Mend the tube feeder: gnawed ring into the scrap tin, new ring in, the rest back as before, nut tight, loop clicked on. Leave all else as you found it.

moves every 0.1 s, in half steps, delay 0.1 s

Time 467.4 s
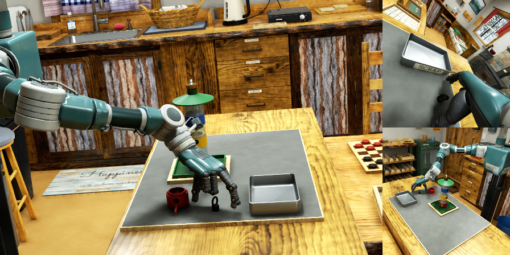C518 R502651588503599490583492444096t515489623i523606624m506605625r490540566l479539559e413576563

R496436515500504500500t500516501i500489501m500488500
R493422525500508500500t500512500i500488500m500489500
R492412544502516501500t500511500i500489500m500488500
R489412561502524501500t500513500i500488500m500488500
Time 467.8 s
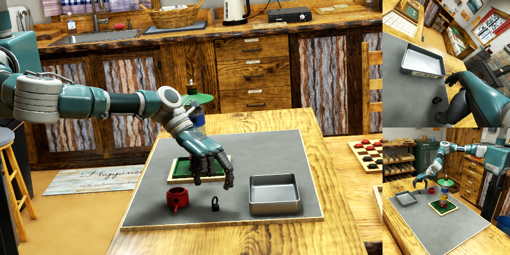C518 R501636592503600491579492440069t515507624i523591625m506591625r490540566l479539559e413570564

R490412574502530501500t500513500i501488500m500488500
R489414580502534501500t500509500i501489500m500488500
R489416580504534499500t500502500i500495500m500495500
R487416579504534499500t500502500i500495500m500495500e550460559
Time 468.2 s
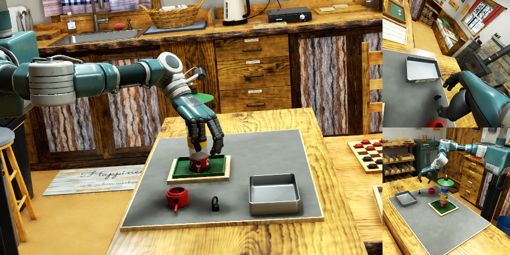C518 R499619607501600492564493423043t515519624i524577625m506577625r490540566l479539559e422564572

R487416579504534501500t500504499m500497499e549454565
R488416582504534501500t502522495i499488498m500489497r500500498l500500498e545438572
R488418582504534501500t500502500i500498500m500498500r500500501l501500500e537422578
R489416580504536501500t500495501m500501501r500500501l500500501e526404586
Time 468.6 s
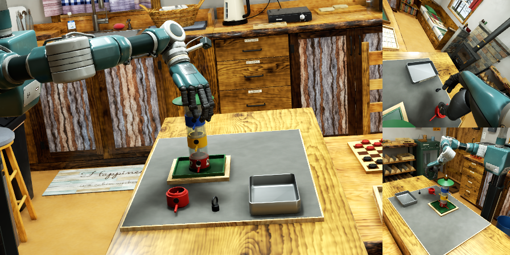C518 R497603623500600495544496410022t516532622i523569625m506569624r490540565l479539558e431551586

R487416579504536501500t499489502e518404592
R486418581502534499500e509410596
R486422583502534499500e503418602
R488430584504536501500e499428610
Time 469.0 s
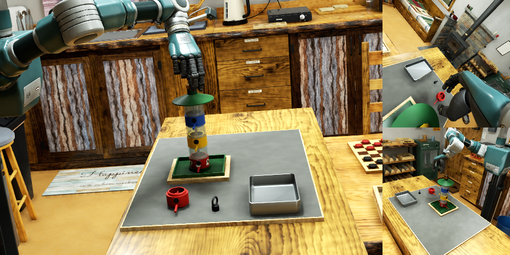C518 R495586639499600497521497402037t515521624i524573625m506573625r490540566l478539560e433532605

R489450578504532501500e497444603
R490474566504526501500e501472581
R491514547502518501500e509504550
R494544529502512501500e516524525
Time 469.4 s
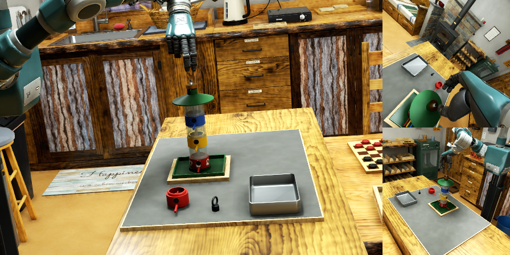C518 R493581653499600499501499400037t515521624i524573625m506573625r490540566l478539560e433525621

R496554514
R496544505
R495524503
R495510503
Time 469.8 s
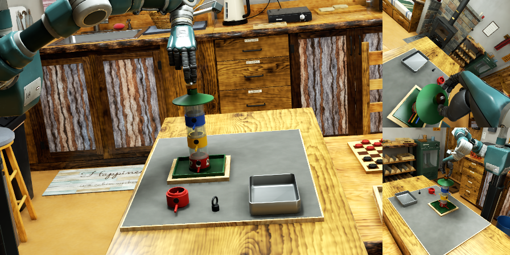C518 R493590654498600500499500400037t515521624i524573625m506573625r490540566l478539560e435529622

hold
hold
hold
R498508501501500498500
R498516501t500503500i500497500m500498500
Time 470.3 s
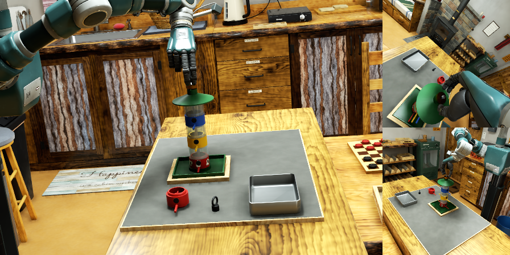C518 R493590654499600500499500400037t515521624i524573625m506573625r490540566l478539560e435529622

R498522501t500505500i500495500m500495500
R498520501t500505500i500495500
R498512501t500504500i500495500m500495500
Rt500499500i500495500m500495500
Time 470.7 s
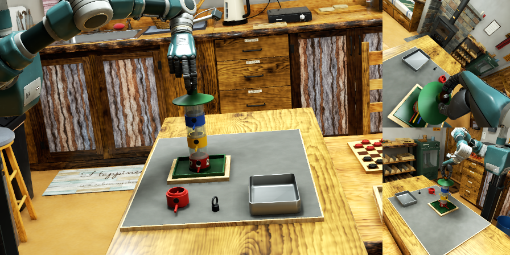C518 R493594654499600500499500400028t515525624i524568625m506568625r490540566l478539560e436531621

Ri500494500m500495500
Rt500501500i500499500m500500499
Rt502517496i499494498m500495498r500500498l501500498
Rt503532489i498487495m499489495r500500497l501500497
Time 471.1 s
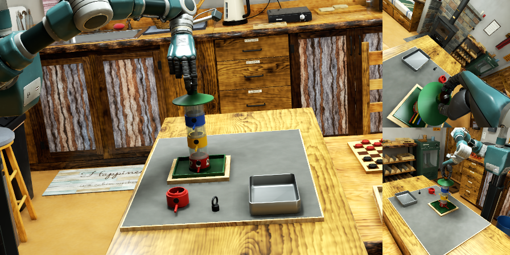C518 R493594654499600500499500400025t515525624i524565626m506565625r490540566l479539560e436531621

Rt505539484i497481493m499483493r500500497
Rr500500497l501500497
R498498501500492500500t506537484i496479492m500482492r500500497
R499500502500482500500t505530488i497483494m500486494r500500497l501500498
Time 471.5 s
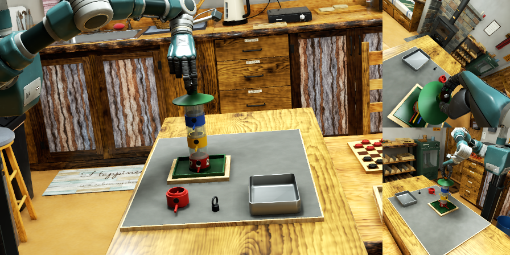C518 R492594654499600500500500400021t514528624i524565625m505564625r490540562l479539556e436531621

R499500502500472500500t504526491i498485495m500488496r500500497l500500498
R499498504501464498500t504528489i498484494m500488495l500500498
R499500504501460498500t503532487i498482493m500486494r500501497l500500498
R501500502501458498500t502536484i497479492m500485493l500501498
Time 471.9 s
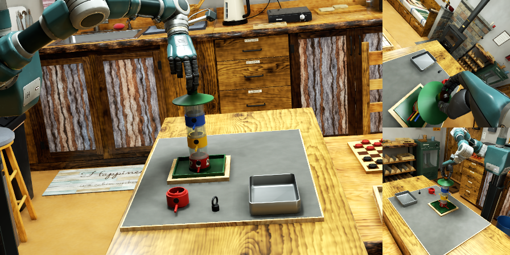C518 R492594654499600500523500403021t518528624i524566625m506563624r491540559l479539553e434529616

R503498505500458500500t500537484i497478492
R503498505500456500500r499501499
R502498507500456500500t498537484l500501499
R500500506501456498500
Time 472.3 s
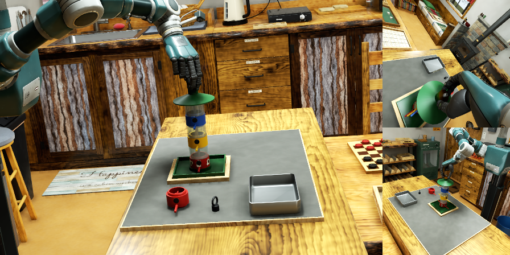C518 R492594653499600500549500413020t522528624i523567626m506560624r490541557l479541552e432528610

R502500509501456498500t494536483i498476491m499490495r500501499l500501499
R502500509501454498500
R502498509500454500500t491536483r500502499e485496465
R502498509500456500500e483498462
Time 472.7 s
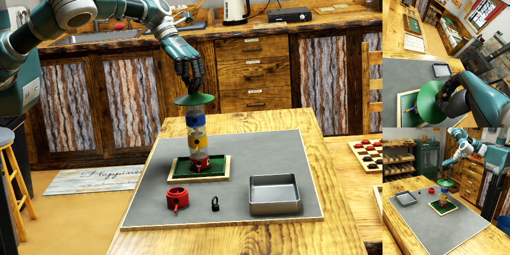C518 R492594653499600499570500428019t522530624i524567626m504560624r490542556l478541551e430527605

R502498507500456500500t491534484m502489495e485502463
R500498506502454499500t496526490i497482494m501490496
R499498504502452499500t504510498i498495499m500494498
R497498503502446501500t510500500i499503500m499496499
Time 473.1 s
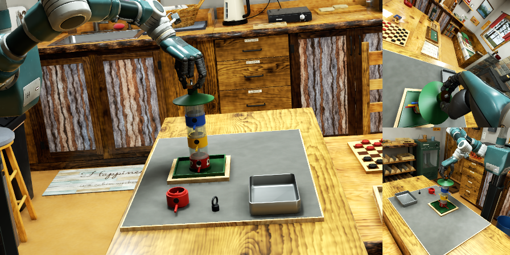C518 R493594654499600500590500456021t513529624i526565625m503564625r490543556l478542551e426528596

R499498504500426500500t508500500i499504500m500498499
R498500506500406500500
R498498506501398498500e472542426
R498498506502400499500t502498499i500503500m500502499
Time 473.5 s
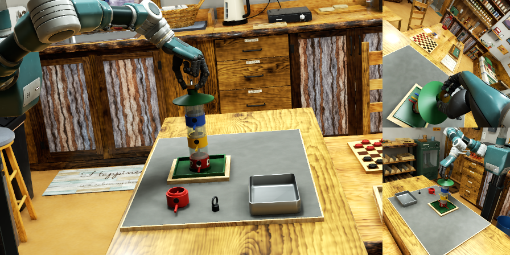C518 R493594654499600499599501513024t521527624i525569626m503563624r490543556l478542551e422534582

R498498508502416499500t498495500i500504500m501507500r500498504l500499501
R496498505501438498500t495494500i499502500m501508501r500499504l500498505
R498500501498484499500t494497501m504507501r500498507l500499504
R498500499500528500500m503502501r500500504l500499503
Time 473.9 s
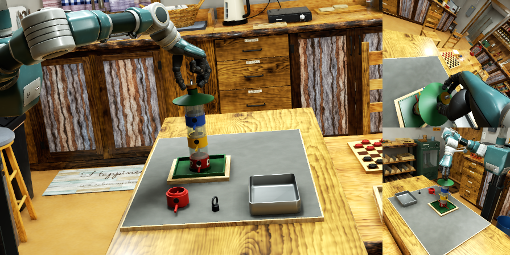C518 R493594654500600500586500552035t517522624i524572626m504572625r490542560l478540555e420540577

R496500501499566502500r500500503l501498503e502458530
R497498503500588500500r500500502l501499503
R497498503498602499500r500500502
R499500504498612499500l500500502
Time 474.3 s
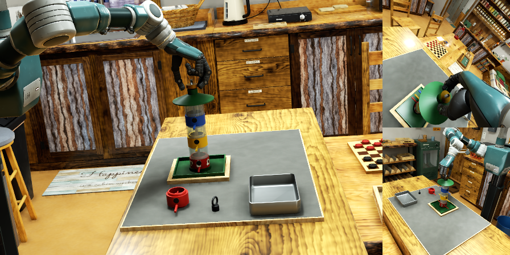C518 R492594654499600500600501499035t516522625i524572625m507571625r490541564l479539558e422531585

R499500502498618499500r500499501
R499500502498622499500r500499501l500500501e540474611
R498500501498622501500r500499501
R498498501498620501500
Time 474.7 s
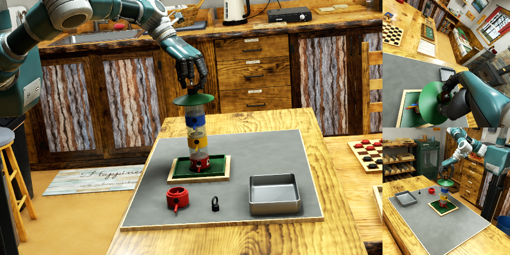C518 R493594654500600501567501426035t516522625i524572625m507571625r490540566l478538559e430526605

R498500501499620502500
R498500501499620502500
R497500503498608501500t499506500i500495500m500495500
R497500503498584501500
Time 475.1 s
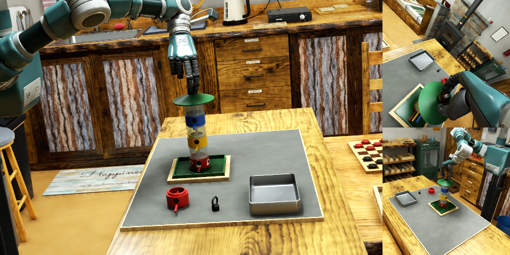C518 R493594654499600501501501400034t515522625i524571626m507571625r490540566l478538559e435530619

Rt500502500i500499500m500499500
R496498501500490500500t501510497i499495498m500495498r500500499
R496498501501442498500t502521493i498490497m499490496r500500497l501501498e485472471
R496498501501406498500t503528490i498486496m499487495l501501497
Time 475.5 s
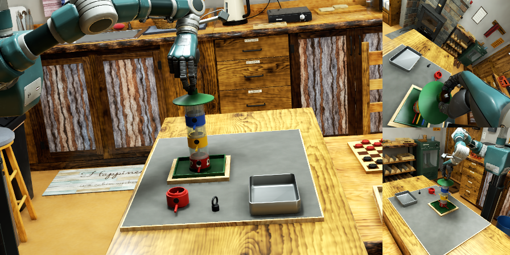C518 R493595654499600500490500400024t516528624i523567625m506567625r490540565l479539559e437532623

R496498499500388500500t502530489i498485496m499486495r500500497
R498498499500382500500t502530488i498484495r500500497l501500498
R500498500500380500500t501528489r500500497l500500498
R499498502501380498500t501525491i499488496m500490496r500500497l500500498e462498396
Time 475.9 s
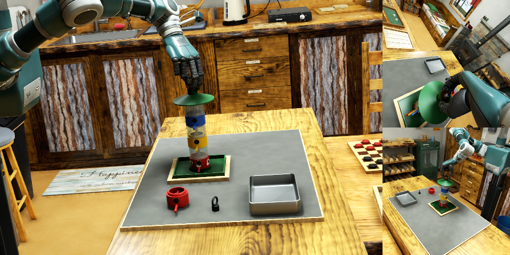C518 R492595654499600500564500424022t516529624i523567625m505565625r490540561l479539555e430526606

R499498502501380498500t500520493i499490497m501492497r500500497l500500498
R499498504500380500500t499516495i500492498m501495498l500501498
R499498504502384501500t499512497i500494499m501496499r500501498l500501498
R499498504502392501500t499508498i500496499m500498499l500501498e470546419
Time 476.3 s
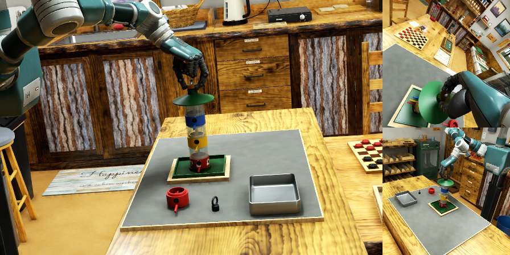C518 R492594654499600499599501486024t515528624i524567625m506567625r490540558l479540553e424529591

R499498504501402498500t500504499i499498500m500498500
R499496504501416498500t500502500i500499500m500499500r500499500l500500501
R499498504501436498500t500501500i500501500m500500499r500499501
R499498502501464498500t500500499i500502500m500501500
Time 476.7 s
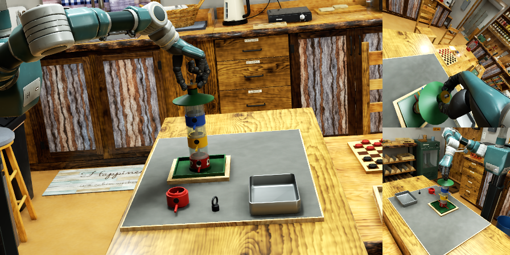C518 R493594654499600500586501552026t514525625i524567625m506567625r491540558l478540553e420540577

Rt500500499i500503500m500502500
R498498501500498500500t500499499i500503500m500503500
R497500503t500498500m500503500
Ri500500499
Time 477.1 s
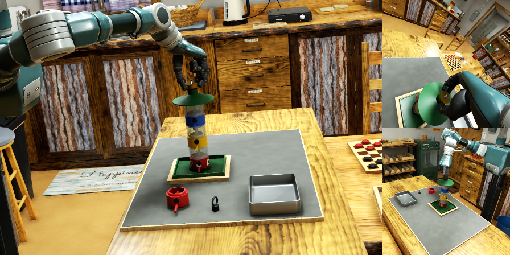C518 R493594654500600500582500557030t514524624i524570625m506569625r491540558l478540553e420541576

hold
Rt501499500i500501500r500500503l501499502
R496500501r500500504l501498503
Rr500499503l501498503
R498500501r500500502l500499503
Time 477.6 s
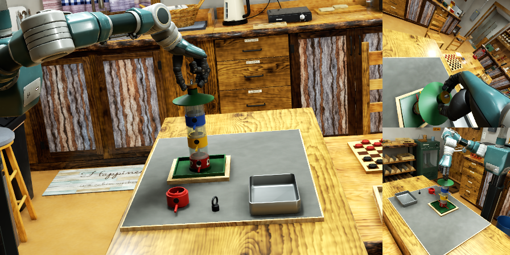C518 R493594654500600500582500557033t515522624i524571625m506571625r491539562l479539556e420541576

Rr500500502
hold
Rr500500502l500500501
R497498503500514500500l500500501
R497498503500536500500r499500502
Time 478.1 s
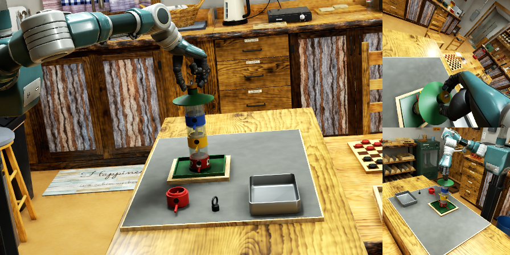C518 R493594654500600500583500556033t515522624i524571625m506571625r491539564l479538558e420541576

R496498505498562501500r499501501l500501501e502454530
R496500505498584501500r500501501
R496498505498598499500
R499500504500610500500
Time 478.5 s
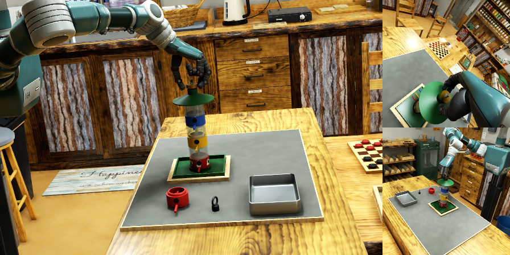C518 R492594654499600499600501504033t515522624i524571625m506571625r490540566l478539559e422531585

R499500502500616500500
R499500502500620500500e539472608
R497498503498620499500
R497498503498620501500
